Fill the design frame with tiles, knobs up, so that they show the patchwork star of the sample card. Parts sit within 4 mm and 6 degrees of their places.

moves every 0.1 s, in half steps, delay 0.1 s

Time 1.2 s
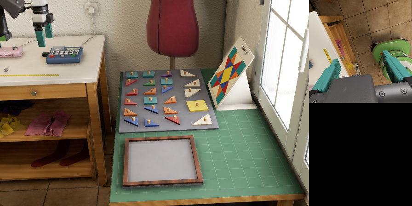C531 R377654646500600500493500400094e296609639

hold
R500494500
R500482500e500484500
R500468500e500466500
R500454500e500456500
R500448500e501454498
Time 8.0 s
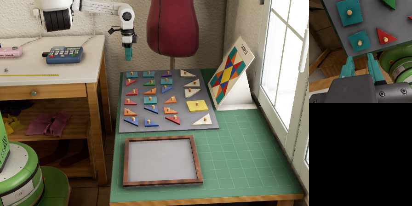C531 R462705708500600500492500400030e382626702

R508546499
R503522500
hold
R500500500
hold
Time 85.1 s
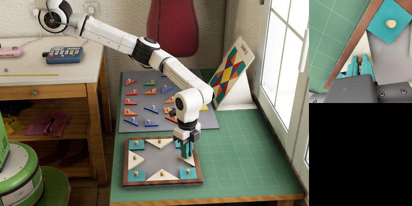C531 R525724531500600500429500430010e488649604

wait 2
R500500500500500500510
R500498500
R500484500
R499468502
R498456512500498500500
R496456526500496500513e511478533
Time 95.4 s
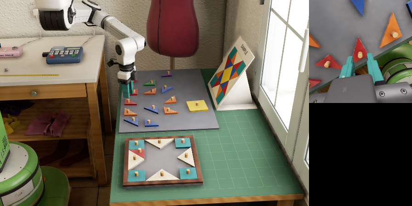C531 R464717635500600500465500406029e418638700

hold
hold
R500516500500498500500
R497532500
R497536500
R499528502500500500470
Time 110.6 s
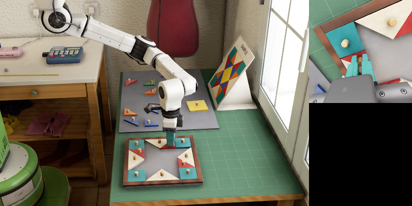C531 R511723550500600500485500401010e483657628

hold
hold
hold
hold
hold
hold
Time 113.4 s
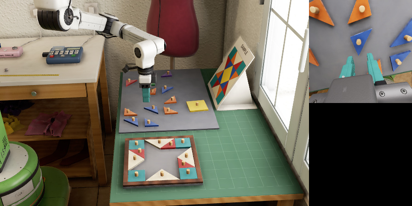C531 R485714623500600500496500400029e437649690

R463500602502496501500
R463500602502496501500
R463500602500496500500
R463500602500496500500e408466519
R466500602500496500500
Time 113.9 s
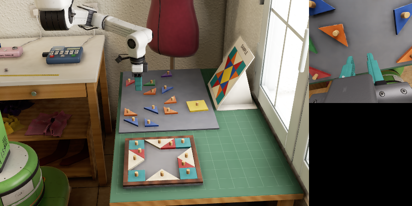C531 R475714650500600500499500400029e410642700

R464500604
R463504600500496500500
R465506594
R471508580502496501500
R478506566502496501500
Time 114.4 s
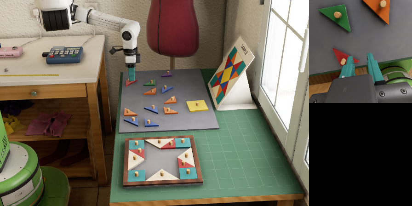C531 R466715677500600500502500400029e389635701

R485506545e480492499
R490506528e487492500
R495504512
hold
hold
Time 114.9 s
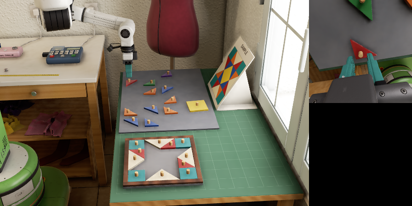C531 R462717688500600500504500400029e384634701

hold
R498516499
R498532499
R498536499498500499500
R500530500498500499470
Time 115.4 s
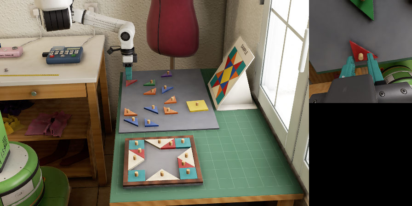C531 R462721688499600500504500400029e384636700

R499518502
R500508500
hold
hold
R500500500
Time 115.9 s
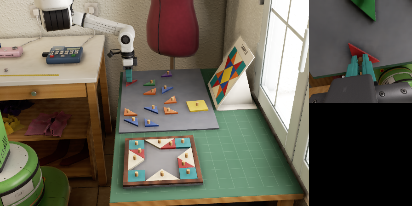C531 R462724688500600500504500400011e384639700

hold
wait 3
R500484500
R498468499
R501458490
R505456475
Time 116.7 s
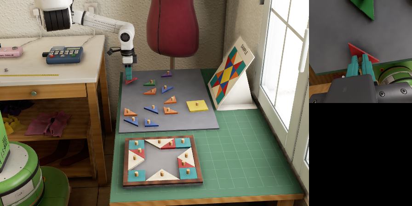C531 R461720687500600500504500400010e384637700

R509464452502500501500
R511476431e528492508
R514488412e539504507
R517496399e551516504
R518500392
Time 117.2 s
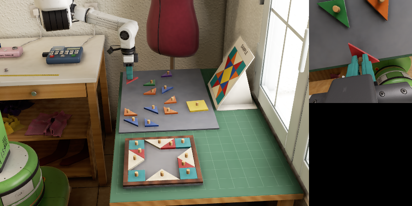C531 R464714671500600501504501400010e389634701

R518498392
R518498392
R518500392498502499500
R517500394
R517500394e594538472
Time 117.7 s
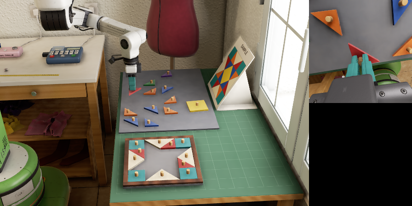C531 R469714643500600500504500400010e408643700

R520500393e601538465
R520500393e601540455
R517498394
R517500394
R517500394
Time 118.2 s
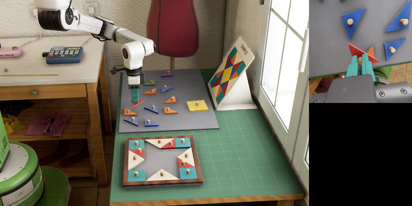C531 R474714614500600500503500400010e433654690

R518500392
R518498392e590528416
R517500394e584522411
R518500395e575520406
R517500394498502499500e570512405
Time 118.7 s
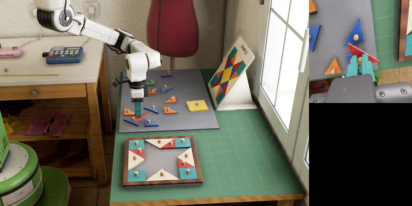C531 R479714586500600500503500400010e457663669

R517500394e577486406
R517498394e573480405
R520498393e557490399
R520500393e543498397
R518500395e536496396
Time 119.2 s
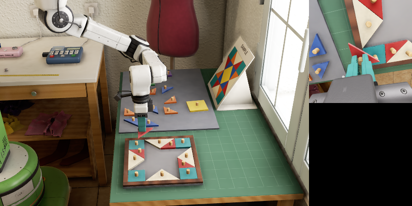C531 R483714558500600500503500400010e475662643

R518500395e530492397
R520500393
R520500393
R519504398498502499500
R519506403e508482404
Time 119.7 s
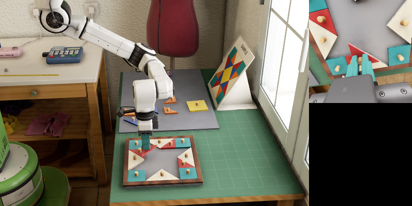C531 R488714530500600500503500400010e483660615

R517508418e505480417
R516508432
R510508454
R506506471
R505504488
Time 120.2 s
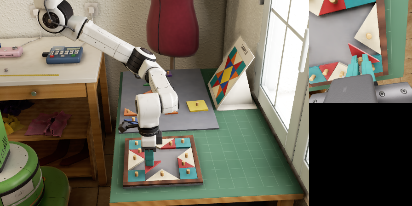C531 R491716512500600500502500400010e483656595

R503500497
R502498501500500500500
hold
R500500500
R500506500
R500520500
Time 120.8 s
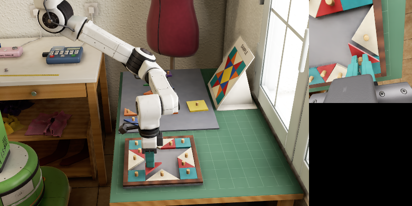C531 R491717511500600500502500400010e483656593

R499528502
R499526502
R498518499
R497512495
R498508493
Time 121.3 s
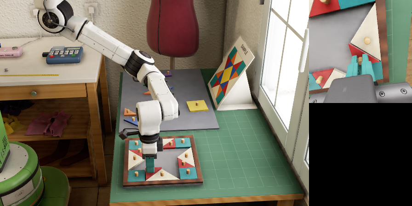C531 R491723511500600500502500400010e481659593

R500504494
R500502497500500500510
hold
hold
hold
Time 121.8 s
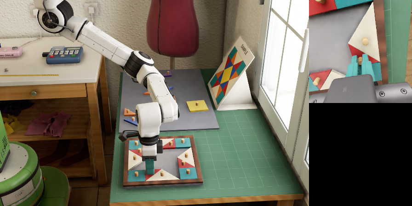C531 R491723510500600500502500400010e481659592

hold
hold
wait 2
R500484500
R499468502
R497456510
